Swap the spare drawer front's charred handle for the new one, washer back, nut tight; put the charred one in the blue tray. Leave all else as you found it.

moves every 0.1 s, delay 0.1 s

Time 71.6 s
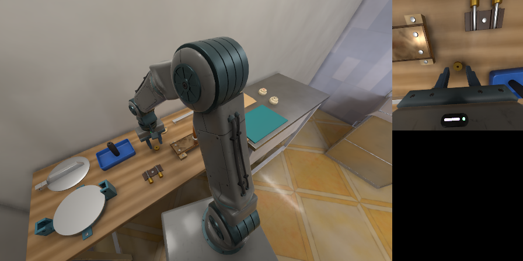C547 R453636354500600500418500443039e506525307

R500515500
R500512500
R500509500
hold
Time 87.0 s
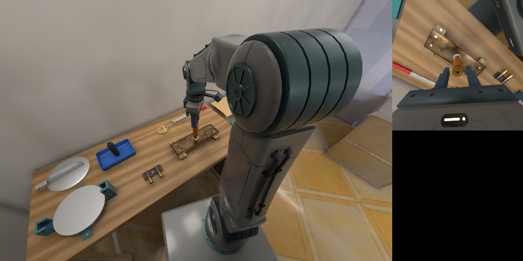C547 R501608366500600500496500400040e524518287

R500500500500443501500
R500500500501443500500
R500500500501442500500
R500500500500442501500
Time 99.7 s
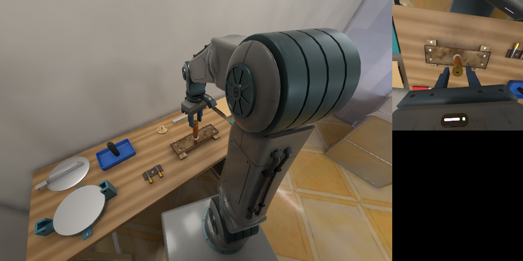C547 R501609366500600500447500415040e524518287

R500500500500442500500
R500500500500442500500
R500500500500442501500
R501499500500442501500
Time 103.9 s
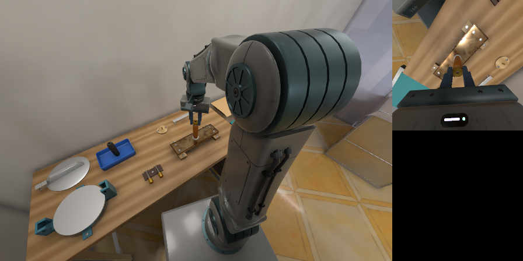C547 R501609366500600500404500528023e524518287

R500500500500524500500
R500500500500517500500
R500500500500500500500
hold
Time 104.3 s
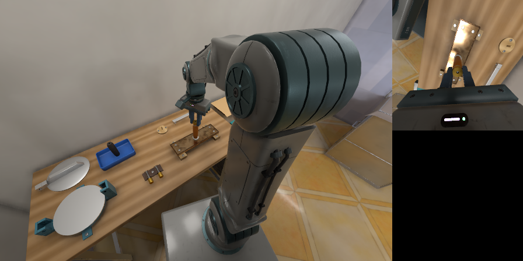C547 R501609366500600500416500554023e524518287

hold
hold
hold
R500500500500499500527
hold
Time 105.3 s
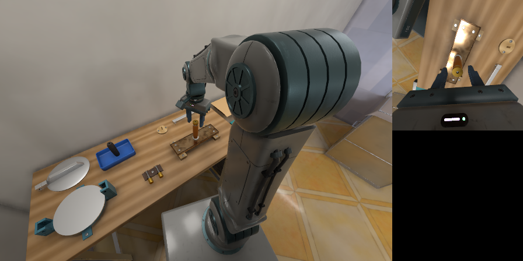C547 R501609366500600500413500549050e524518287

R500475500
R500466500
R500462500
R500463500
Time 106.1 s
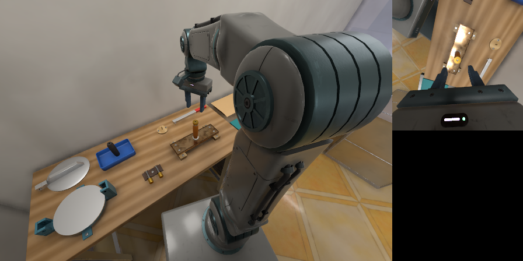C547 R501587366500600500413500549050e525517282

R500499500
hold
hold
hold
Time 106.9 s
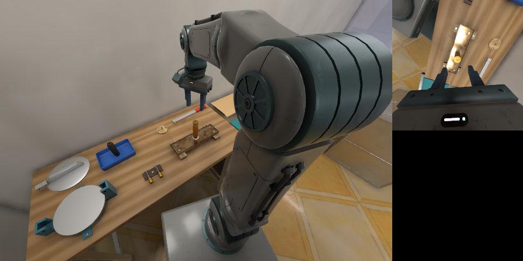C547 R501586366500600500413500549050e525517282

hold
hold
hold
hold
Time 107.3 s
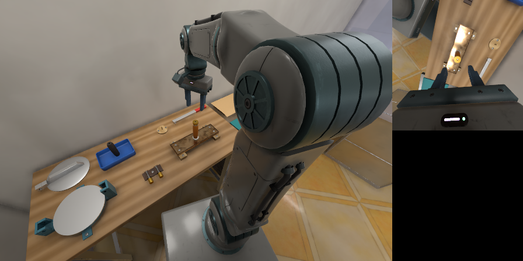C547 R501586366500600500413500549050e525517282

done
